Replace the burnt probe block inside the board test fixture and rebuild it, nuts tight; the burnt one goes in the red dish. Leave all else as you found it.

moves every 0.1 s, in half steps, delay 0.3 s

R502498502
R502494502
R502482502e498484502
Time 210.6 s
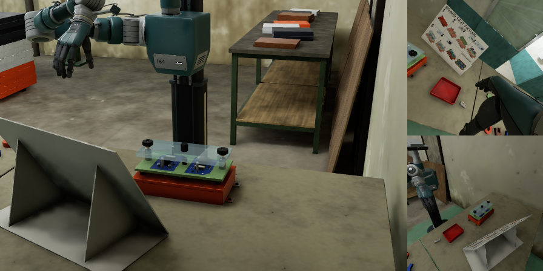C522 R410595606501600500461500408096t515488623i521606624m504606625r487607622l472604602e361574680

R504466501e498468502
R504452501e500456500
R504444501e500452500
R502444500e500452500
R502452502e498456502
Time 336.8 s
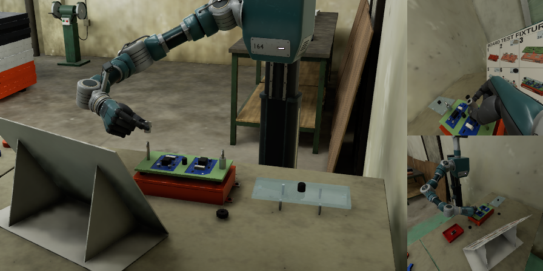C522 R464619552590541487492486401005t515532624i516559625m507546563r490543556l478542551e446597660

R503522505503504497500
R505526503
R504518501
hold
hold
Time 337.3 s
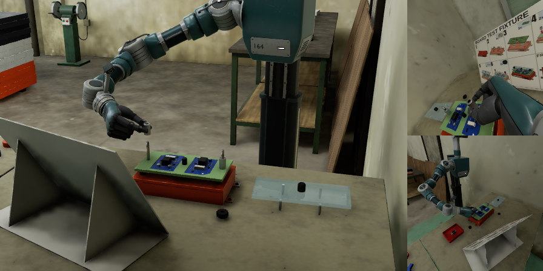C522 R464622553592534478477500403005t515532624i516559625m507546563r490543556l478542551e446596665

hold
hold
R502500500503500503500
R500500498505500503500
R500502498505500503500
R502506498
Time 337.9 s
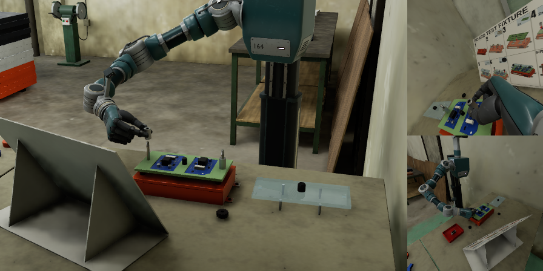C522 R464625553592534479477500403005t515532624i516559625m507546563r490543556l478542551e446598665

hold
hold
hold
R502500502
R502504502
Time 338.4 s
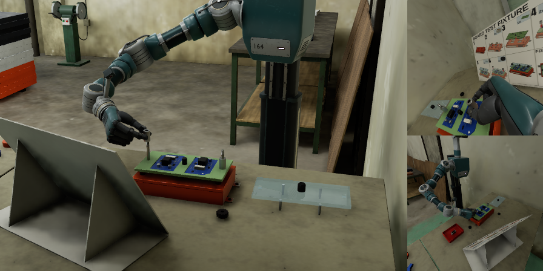C522 R463626552591536479477502403005t515532624i516559625m507546563r490543556l478542551e446597664

R504506501
R504508501
R504508501
R502508502
R502508502
R502508502
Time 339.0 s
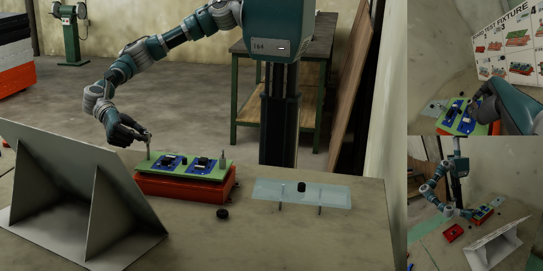C522 R464627552591536479477502403005t515532624i516559625m507546563r490543556l478542551e447598663

R504508501
hold
hold
hold
R502512502
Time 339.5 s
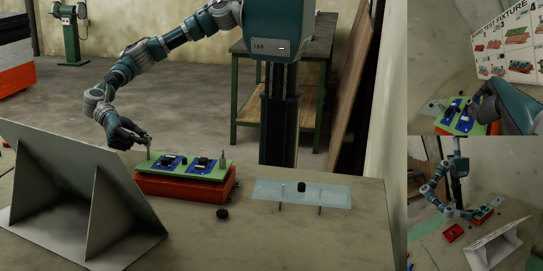C522 R464630552591536479477502403005t515532624i516559625m507546563r490543556l478542551e447599663

R502524502
R502534502
R502532500
R504534501t500513496e506510489
R502528502e506508491
R502516502
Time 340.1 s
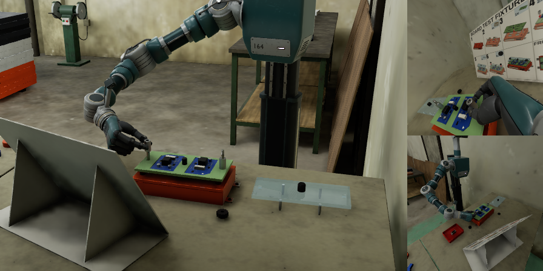C522 R463634552591536479477502403005t515532624i516559625m507546563r490543556l478542551e448601662

hold
hold
Rt501510497i502491497
Rt500503499i500497499
Rt500499500i500501500
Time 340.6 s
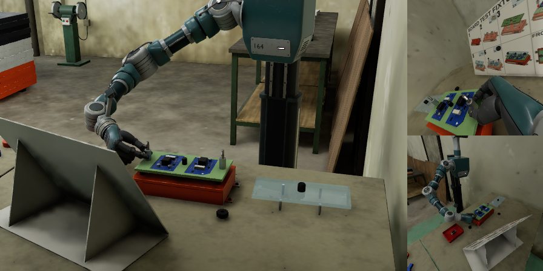C522 R463640552591536479477502403005t515532624i516559625m507546563r490543556l478542551e450603661

Rt500499500
Rt500498500i500501500
Rt500498500i500502500
Rt500494500i499507500m500500502r500499501l500499501
Rt500492500i499510500m500501504r500499502l500499504
Rt500494500m499499505r500498506l500499503
Rm499498507r500499504l501499506
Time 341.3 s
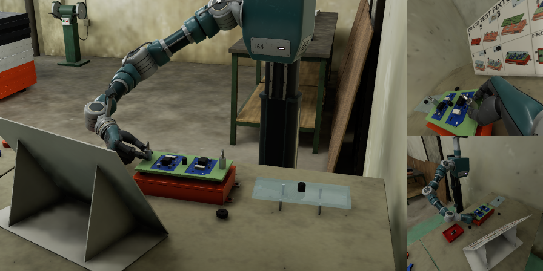C522 R463640552591536479477502403009t515530624i516561626m507546563r490543556l478542551e450603661

Rl501499504
Rm500499504r500500502l501499504
Rm500500502
Rm500500502r500500502
Rm500500502r500500502
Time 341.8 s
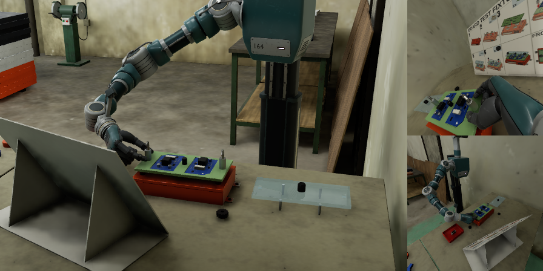C522 R463640552591536479477502403020t514523624i515571626m506544570r490541561l478540557e450603661

Rr500500502
R502494502r500500502
R502480502
R502462502
R502438500
R504418499
R514404497
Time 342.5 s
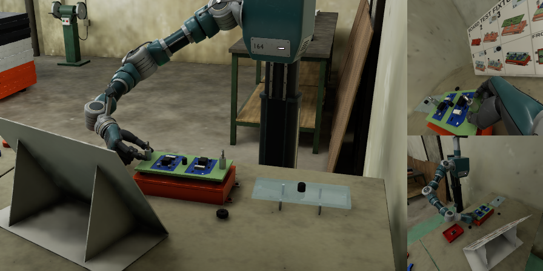C522 R463639552591536479477502403020t514522624i515572626m506543574r490541566l479539560e449602661

R527402492498498502500e479456507
R544424487494488511500
R559452479488474521500
R580476471483464528500
R597488465480460531500
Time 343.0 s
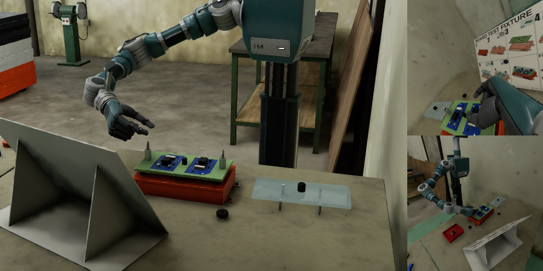C522 R466618552591537480478502403020t514522624i515572626m506543574r490541566l479539560e445594665

R607492465478460533500e515500427
R609494467478460533500e518494423
R611494466478460533500e523492417
R611496464478460533500
R611494464479460535500
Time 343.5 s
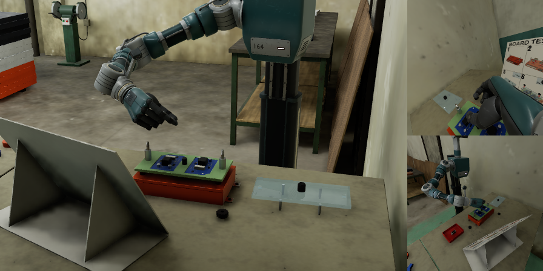C522 R486612545583556499509485401020t514522624i515572626m506543574r490541566l479539560e446592650

R613494466479460535500
R614494468478460533500e546476408
R612494468478460533500
R612494468478460533500
R614496470479460535500
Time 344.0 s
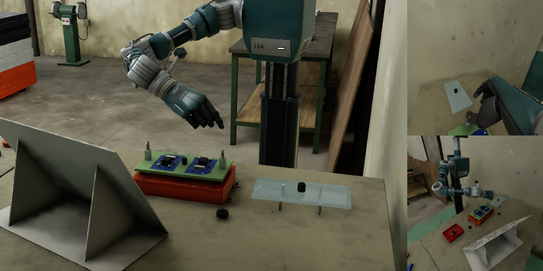C522 R513612536560579513549476416020t514522624i515572626m506543574r490541566l479539560e454589628

R614496470479460535500e580460414
R612496470478460533500e587456418
R607500473478458533500
R597506477480460533500
R584520480483468526500e584472454
